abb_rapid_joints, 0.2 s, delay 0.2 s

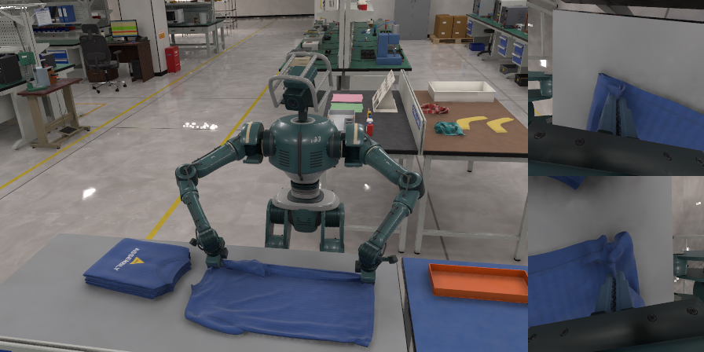R joints 74 46 -103 80 100 -88 -57, 392 -288 836, -50 1 -87, -87 0 50, 3. L joints 78 41 -110 75 105 -86 -58, 411 277 834, -49 0 -87, 87 0 -49, 3. Torso joints 444. Base. Camera 1811 210 1875, -89 -19 -41, -19 98 -4
T_ROB_R: MoveAbsJ [73.8,45.5,-103.0,79.9,100.2,-88.4,-57.0], vmax, fine, tool0;
T_ROB_R: g_MoveTo 3.4;
T_ROB_L: MoveAbsJ [77.9,40.8,-109.7,75.3,104.5,-85.6,-58.1], vmax, fine, tool0;
T_ROB_L: g_MoveTo 3.1;
Set_torso [444.3];
Set_base [0.0,0.0,0.0];

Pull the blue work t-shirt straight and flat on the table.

T_ROB_R: MoveAbsJ [73.5,45.2,-102.9,79.0,100.4,-88.5,-57.6], vmax, fine, tool0;
T_ROB_R: g_MoveTo 0.0;
T_ROB_L: MoveAbsJ [77.7,40.3,-109.6,74.4,104.7,-85.8,-58.2], vmax, fine, tool0;
T_ROB_L: g_MoveTo 6.0;
